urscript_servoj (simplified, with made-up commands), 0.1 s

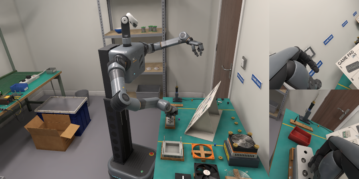R joints 36 60 -81 120 52 -23 -3, 394 -36 59, -1 15 -99, 26 95 14, 0, tips 24 44 81, 24 47 124, 6 44 75, -13 40 67. L joints -24 72 37 103 -71 51 151, 499 421 427, 37 -22 -90, -86 27 -42, 7, tips 16 -29 124, 25 -63 125, 6 -44 75, -13 -40 67. Torso joints 764. Base. Camera 748 -1235 910, -43 79 -44, 89 44 -8
right: servoj([0.6349, 1.0446, -1.4084, 2.0880, 0.9065, -0.3992, -0.0460])
right: rq_move(255)
right: set_thumb([0.024, 0.044, 0.081])
right: set_index([0.024, 0.047, 0.124])
right: set_middle([0.006, 0.044, 0.075])
right: set_ring([-0.013, 0.040, 0.067])
left: servoj([-0.4163, 1.2495, 0.6472, 1.7921, -1.2440, 0.8975, 2.6336])
left: rq_move(236)
left: set_thumb([0.016, -0.029, 0.124])
left: set_index([0.025, -0.063, 0.125])
left: set_middle([0.006, -0.044, 0.075])
left: set_ring([-0.013, -0.040, 0.067])
set_torso([0.764])
set_base([0.000, 0.000, 0.0000])

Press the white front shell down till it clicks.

right: servoj([0.6347, 1.0431, -1.4089, 2.0862, 0.9063, -0.3977, -0.0464])
right: set_thumb([0.024, 0.044, 0.080])
right: set_middle([0.006, 0.044, 0.076])
right: set_ring([-0.013, 0.040, 0.068])
left: rq_move(235)
left: set_index([0.025, -0.062, 0.125])
left: set_middle([0.006, -0.044, 0.074])
left: set_ring([-0.013, -0.041, 0.066])
set_base([0.000, 0.000, -0.0001])
